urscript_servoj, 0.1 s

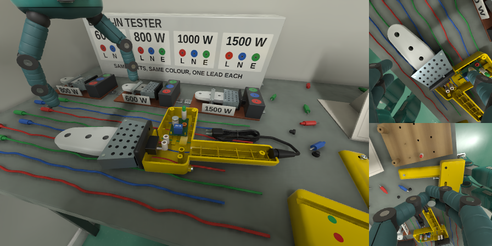R joints 114 98 -104 128 -70 72 56, 337 -300 219, 0 12 -99, -99 16 2, 0, tips 0 -10 144, 12 1 143, -12 11 147. L joints 90 73 -82 123 -86 78 31, 374 216 148, -1 0 -100, 80 -60 0, 110, tips 0 64 146, 12 -63 147, -12 -63 147. Torso joints 482. Base. Head 14 40. Camera 191 20 248, 75 18 -64, 23 -97 0
servoj([1.9941, 1.7130, -1.8123, 2.2326, -1.2258, 1.2605, 0.9696]) # right
rq_move(255) # right
set_thumb([0.000, -0.010, 0.144]) # right
set_index([0.012, 0.001, 0.143]) # right
set_middle([-0.012, 0.011, 0.147]) # right
servoj([1.5709, 1.2828, -1.4301, 2.1484, -1.5022, 1.3567, 0.5414]) # left
rq_move(33) # left
set_thumb([0.000, 0.064, 0.146]) # left
set_index([0.012, -0.063, 0.147]) # left
set_middle([-0.012, -0.063, 0.147]) # left
set_torso([0.482])
set_base([0.000, 0.000, 0.0000])
set_head([0.2371, 0.6970])

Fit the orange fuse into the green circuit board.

servoj([2.0689, 1.6385, -1.7312, 2.1901, -1.1242, 1.3481, 1.0379]) # right
set_thumb([0.000, -0.002, 0.141]) # right
set_middle([-0.012, -0.002, 0.142]) # right
rq_move(34) # left
set_thumb([0.000, 0.064, 0.145]) # left
set_base([0.000, 0.000, -0.0002])
